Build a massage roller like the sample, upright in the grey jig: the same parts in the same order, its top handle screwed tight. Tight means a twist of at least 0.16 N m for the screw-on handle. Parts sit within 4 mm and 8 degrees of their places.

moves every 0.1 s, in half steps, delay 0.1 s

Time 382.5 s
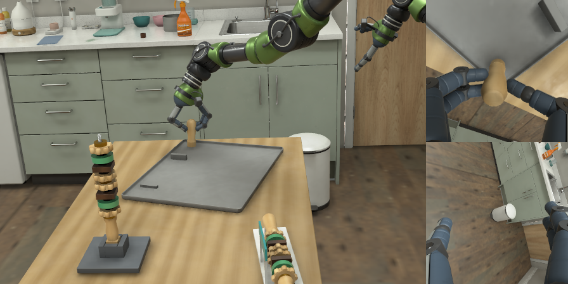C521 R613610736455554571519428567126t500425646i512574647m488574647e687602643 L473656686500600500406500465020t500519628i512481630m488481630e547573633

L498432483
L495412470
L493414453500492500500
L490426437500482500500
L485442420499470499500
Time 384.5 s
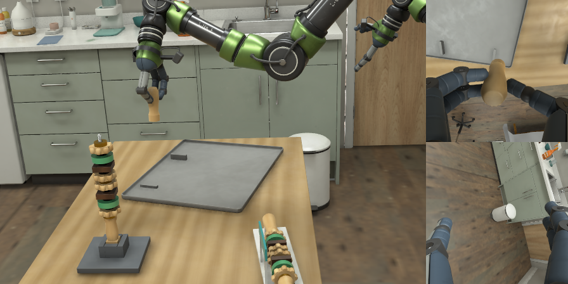C521 R613610736455554571519428567126t500425646i512574647m488574647e687602643 L454607605498600501473500404020t500518628i512481630m488481630e539582601

L477444378499468520500
L479446380499468520500
L479446380498468518500
L479446380498468518500
L479446380499468517500
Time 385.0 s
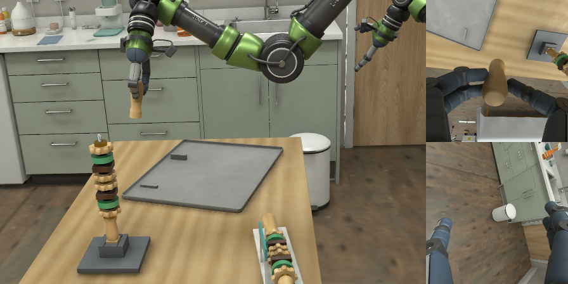C521 R613610736455554571519428567126t500425646i512574647m488574647e687602643 L448595578484599498497498400021t500519629i512481630m488481630e535581591

L479448383500466518500
L483456397501464523500
L487464410501464523500
L484470407502470514500
L481474394503476500500
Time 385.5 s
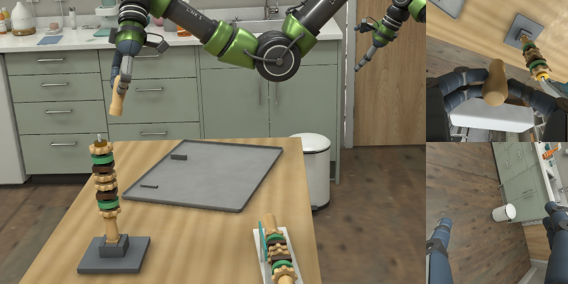C521 R613610736455554571519428567126t500425646i512574647m488574647e687602643 L443586555470595493524501403021t500519629i512481630m488481630e530577581

L474482381506478486500
L473490379510480478500
L479496404511484474500
L488498436509488471500
L492498461509492471500
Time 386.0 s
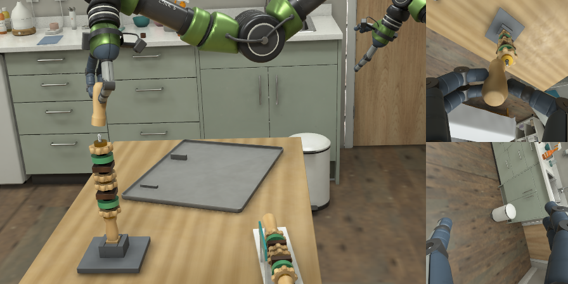C521 R613610736455554571519428567126t500425646i512574647m488574647e687602644 L437584531484599496538502408021t500519629i512481630m488481630e519562568

L495496473509494471500
L500496482507496481500
L502496490
hold
hold
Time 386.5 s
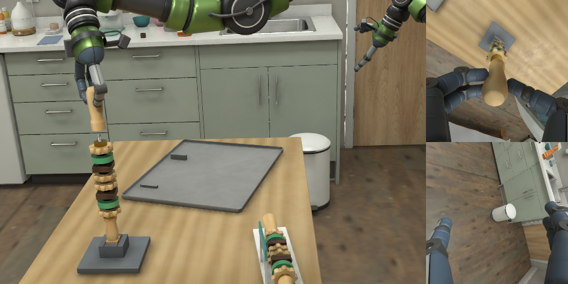C521 R613610736455554571519428567126t500425646i512574647m488574647e687602644 L436584526500600500542500409021t500519629i512481630m488481630e511546563

hold
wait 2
L504496502
L505496503
hold
hold
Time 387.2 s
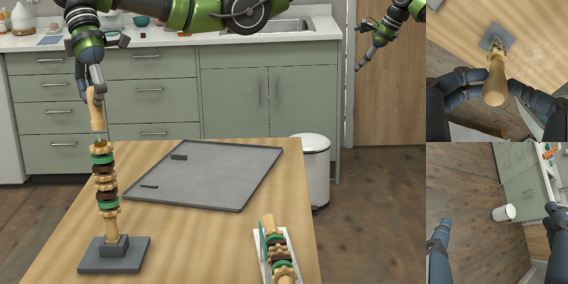C521 R613610736455554571519428567126t500425646i512574647m488574647e687602644 L436584527500600500542500409021t500519629i512481630m488481630e511547563

hold
L503498500
L504502499503500503500
L504506499502500506500
L507510499504500507500
L507512499
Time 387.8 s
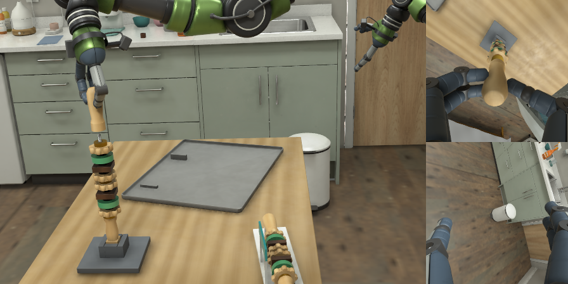C521 R613610736455554571519428567126t500425646i512574647m488574647e687602644 L436585527498600501542502409021t500519629i512481630m488481630e512548563

L504512499
L504512499
L503512500
L504512499
L503512500
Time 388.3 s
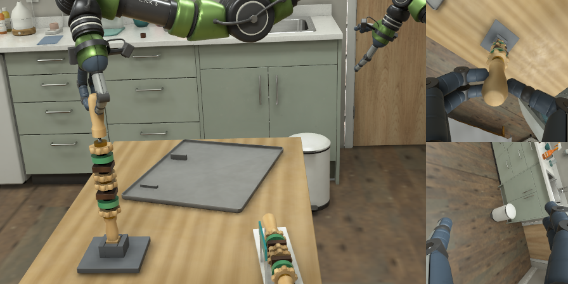C521 R613610736455554571519428567126t500425646i512574647m488574647e687602644 L437588527497600502542504409021t500519629i512481630m488481630e513550563

L504510499
hold
L504496499
hold
L503498500
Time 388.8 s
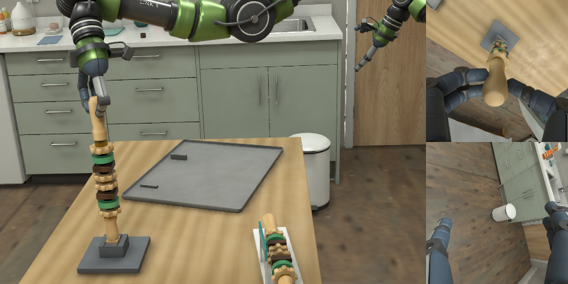C521 R613610736455554571519428567126t500425646i512574647m488574647e687602643 L437589527497600502542504409021t500519629i512481630m488481630e513551562

hold
hold
hold
hold
L503498500500546500500
L503498500500592500500
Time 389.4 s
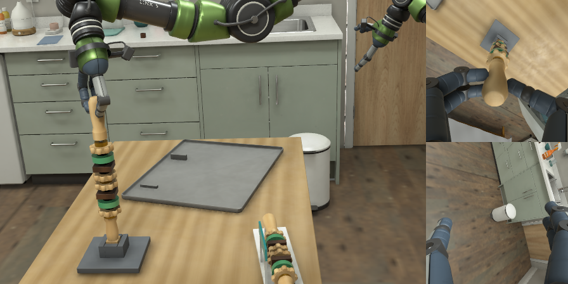C521 R613610736455554571519428567126t500425646i512574647m488574647e687602644 L437589527497600502541504409021t500519629i512481630m488481630e513551563

L503498500500626500500t500494499
L504498499500636500500
L503498497499638501500
L501498499500630503500t500496498i500505497m500505497
L501498499500596503500t500499499i500502499m500502499
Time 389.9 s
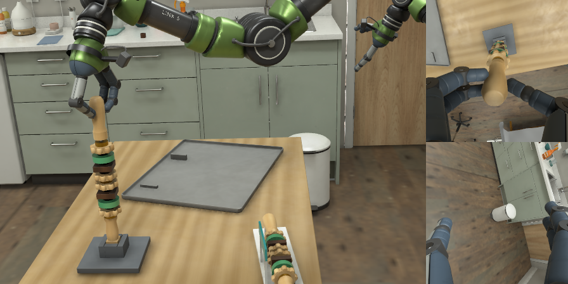C521 R613610736455554571519428567126t500425646i512574647m488574647e687602644 L437589527501600504450504413020t500519630i512481630m488481630e521563563

L501498499500548503500t500501500i500499500m500499500
L503498500501478501500t500502500i500498500m500498500
L504498502501418501500t500503500i500496500m500496500
L504498502500380500500t500503500
L503496500499366501500
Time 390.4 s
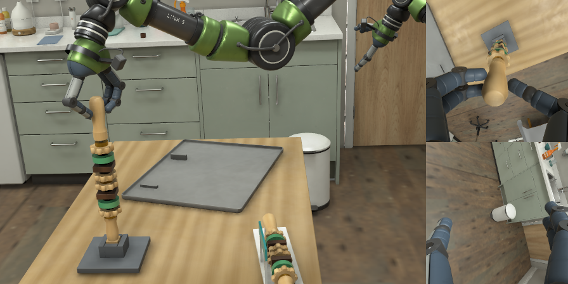C521 R613610736455554571519428567126t500425646i512574647m488574647e687602644 L437589527500600505449504414027t500522630i512478630m488478630e523566562

L504496499497362500500
L504496499497368500500t500496500i500504500m500504500
L506496498499392499500t500495500i500505500m500505500
L506494498499430499500t500495500i500505500m500505500
L504496499500504500500t500499500i500499500m500501500
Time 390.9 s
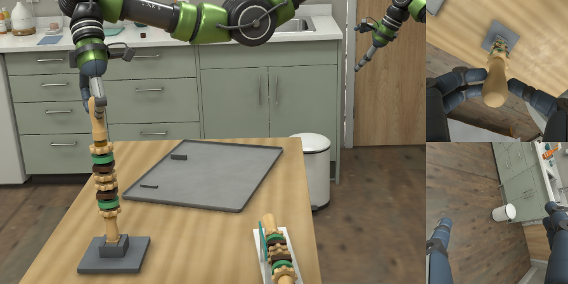C521 R613610736455554571519428567126t500425646i512574647m488574647e687602643 L437589527497600503540504408023t500520630i512480631m488480631e514553563

L503496500500572500500t500497498i500501499m500502499
L503496500500618500500t500494496i500504498m500504498
L504496499500632500500t500492495i500506497m500505497
L503496497499636501500t500493496
L503496497500632503500t500495498i500505498m500504499
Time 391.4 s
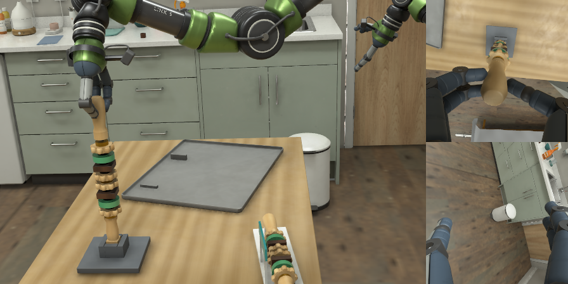C521 R613610736455554571519428567126t500425646i512574647m488574647e687602644 L437589527500600505480505402021t500519628i512480630m488482630e518560563

L501494499500608503500t500499500i500502500m500501500
L503494497500570503500t500501500i500499500m500499500
L503496500500496503500t500502500i500498500m500497500
L506498500500428500500t500503500i500496500m500496500
L504498502500384500500t500503500
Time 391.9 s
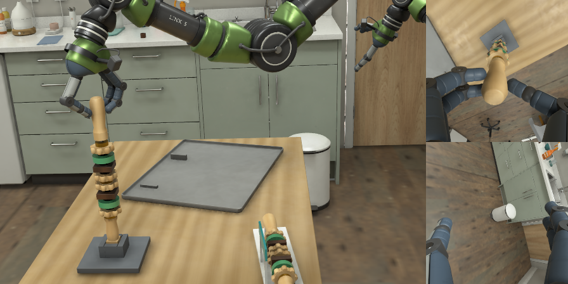C521 R613610736455554571519428567126t500425646i512574647m488574647e687602644 L436589526501600504435504424025t500521629i512478631m488480630e524566561

L504498502500368500500i500499500
L504496499499364501500
L504496499497368500500t500496500i500505500m500504500
L506496498497392500500i500505500m500505500
L506496498499430499500t500495500i500505500m500505500
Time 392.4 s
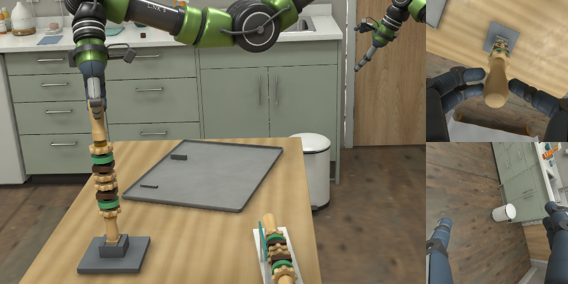C521 R613610736455554571519428567126t500425646i512574647m488574647e687602644 L437589527496600504527504404026t500521629i512478631m488479631e516556563

L504496499499504499500t500499500i500501500m500501500
L501496499500572500500t500497499i500502499m500502499
L503498500500616500500t500494496i500504497m500504497
L503496500500632500500t500493495i500505497m500505497
L504496499499636501500
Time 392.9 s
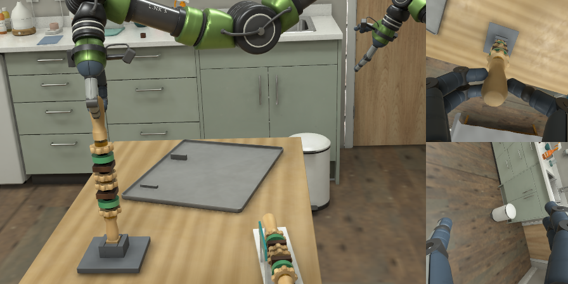C521 R613610736455554571519428567126t500425646i512574647m488574647e687602644 L436589527498600504500504400021t500519629i512481630m488481630e517557563

L503496497499632501500t500495498m500504499
L503494497500608503500t500498500i500501500m500502500
L501494499500570503500t500501500i500499500m500499500
L503496500500496503500t500502500i500498500m500498500
L504496502500428500500t500503500i500497500m500496500
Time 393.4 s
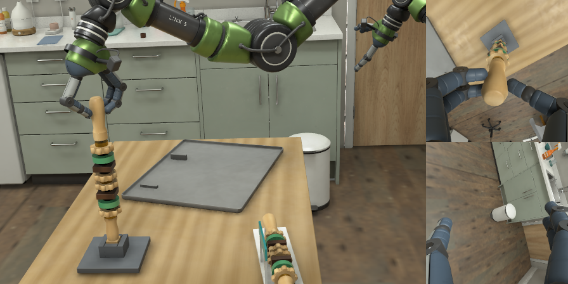C521 R613610736455554571519428567126t500425646i512574647m488574647e687602644 L436589527501600504429504430023t500520629i512480631m488480631e524566561

L504498502500384500500i500497500
L506498500500368500500t500502500i500498500
L504498499497364500500
L504496499497368500500t500496500i500504500m500505500
L504494499497392500500i500505500
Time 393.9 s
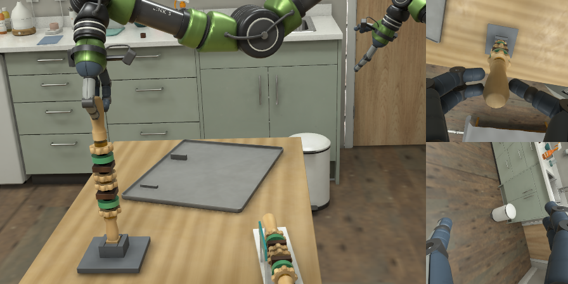C521 R613610736455554571519428567126t500425646i512574647m488574647e687602644 L437590527498600504508505400029t500523629i512477631m488477631e518559563

L506494498499430499500t500496500i500505500m500505500
L504496499500504500500t500499500i500500499m500501500
L504496499500572500500t500497498i500501498m500502498
L503498500500616500500t500494496i500503498m500504497
L504496499500632500500t500493496i500506498m500505497
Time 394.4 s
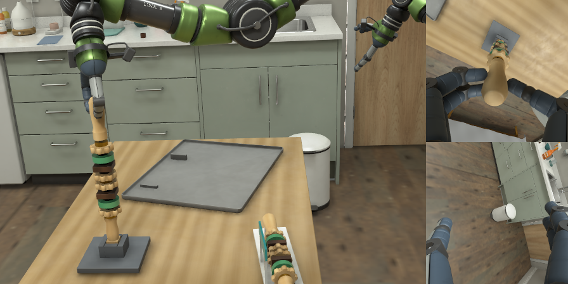C521 R613610736455554571519428567126t500425646i512574647m488574647e687602643 L437589527497600504520504402022t500520629i512480630m488481630e515554563

L503496497499636501500
L503496497499632501500t500495498i500504499m500504499
L501496499500608503500t500499500i500501500m500501500
L501496499500570503500t500501500i500499500m500499500
L503496500500496503500t500502500i500497500m500498500
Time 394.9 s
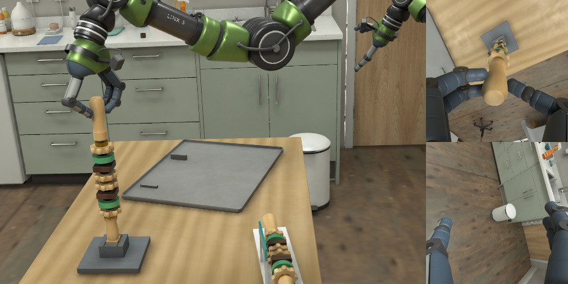C521 R613610736455554571519428567126t500425646i512574647m488574647e687602644 L436589527502600504433504426022t500520629i512480630m488481630e523566562

L506498500500428500500t500503500i500497500m500497500
L504498502500384500500
L503498500499368501500
L504496499499364501500
L504496499497368500500t500496501i500504500m500504500
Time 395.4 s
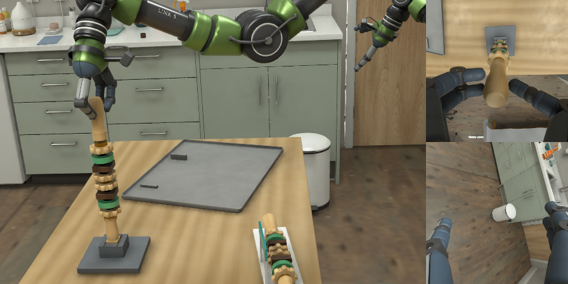C521 R613610736455554571519428567126t500425646i512574647m488574647e687602644 L437589527498600505488505401028t500523629i512477630m488478631e520562563

L506494498499392499500i500505500m500505500
L506494498499430499500t500495500i500505500m500505500
L504496499500504500500t500499500i500500499m500501500
L503498500500572500500t500496498i500501499m500502499
L503498500500616500500t500493496i500504498m500504498
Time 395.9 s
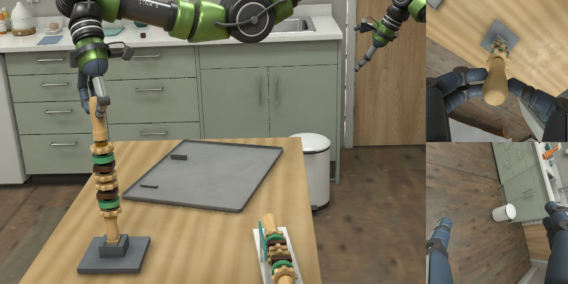C521 R613610736455554571519428567126t500425646i512574647m488574647e687602643 L437589527497600503537504407023t500520630i512480631m488481631e513551562

L503496500500632500500t500492495i500506498m500505497
L503496497499636501500
L503496497499632501500t500495497i500505498m500505498
L503496497498608504500t500498500i500502500m500502500
L501494499500578503500t500501500i500499500m500499500
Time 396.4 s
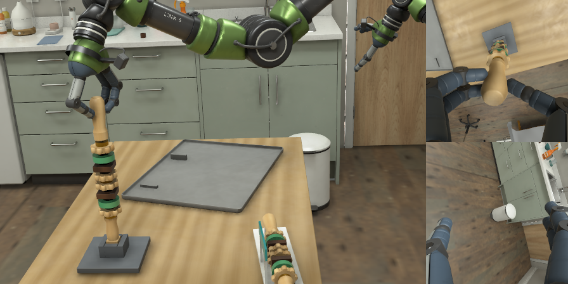C521 R613610736455554571519428567126t500425646i512574647m488574647e687602644 L436590527502600505443505418021t500519629i512480630m488482630e522564562

L503496500500542503500t500502500i500497500m500497500
Lt500503500i500496500m500496500
Lt500503500
Li500499500m500498500
L504498499500500500500
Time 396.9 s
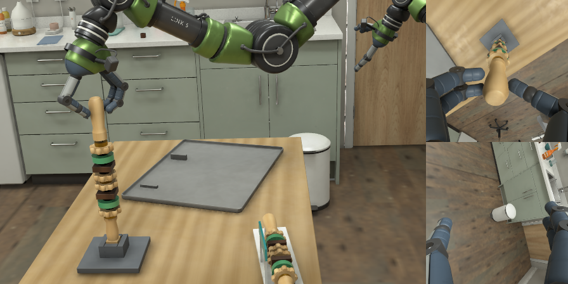C521 R613610736455554571519428567126t500425646i512574647m488574647e687602644 L436589527501600504424503435028t500523629i512476631m488478631e525567561

hold
L504496499500494500500t500501500m500499500
L504496499500454500500
L506496500500410500500
L504498502500378500500
L504498502500366500500
